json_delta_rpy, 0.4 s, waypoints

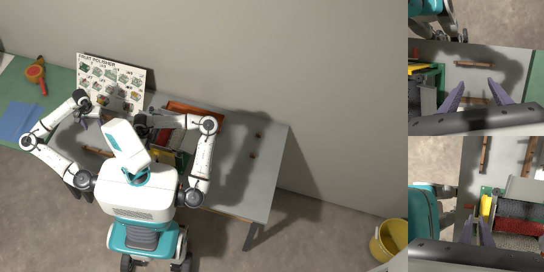R 305 42 199, 1 1 -100, 99 -15 1, 16. L 384 334 213, 0 0 -100, -9 100 0, 70. Base. Camera -559 -346 1832, 52 6 -85, 15 -99 2

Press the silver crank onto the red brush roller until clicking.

{"right": {"position": {"x": 15.6, "y": 12.1, "z": 79.8}, "rotation": {"roll": -0.3, "pitch": 0.6, "yaw": -0.4}, "grip": 0.55}, "left": {"position": {"x": -0.1, "y": 0.7, "z": 0.3}}, "base": {"forward": -0.1, "left": 0.0, "turn_left": 0.0}}
